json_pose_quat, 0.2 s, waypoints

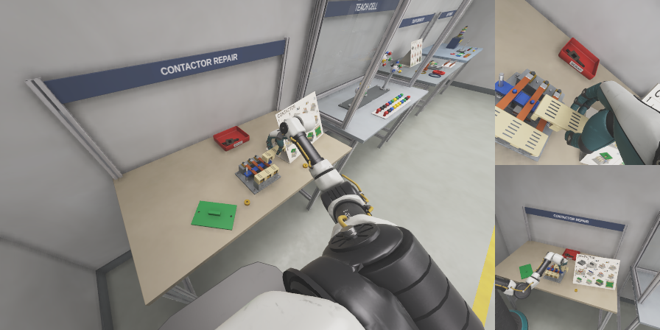R 526 -489 167, 1 2 -100, 99 11 1, 33, tips 15 22 124, 24 70 126, 7 70 125, -10 43 56, -22 41 51. Base. Head -32 46. Camera 61 -49 708, 59 -36 -72, -52 -85 0
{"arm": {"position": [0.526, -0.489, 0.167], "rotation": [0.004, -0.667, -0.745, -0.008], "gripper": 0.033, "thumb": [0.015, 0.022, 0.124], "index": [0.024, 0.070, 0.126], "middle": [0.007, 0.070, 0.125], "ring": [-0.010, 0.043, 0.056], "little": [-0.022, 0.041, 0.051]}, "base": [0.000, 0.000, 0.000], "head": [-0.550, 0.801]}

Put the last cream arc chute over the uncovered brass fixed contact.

{"arm": {"position": [0.567, -0.445, 0.168], "rotation": [0.005, -0.674, -0.739, -0.013], "gripper": 0.018, "thumb": [0.017, 0.038, 0.120], "index": [0.023, 0.062, 0.124], "middle": [0.006, 0.063, 0.123], "little": [-0.022, 0.041, 0.052]}}
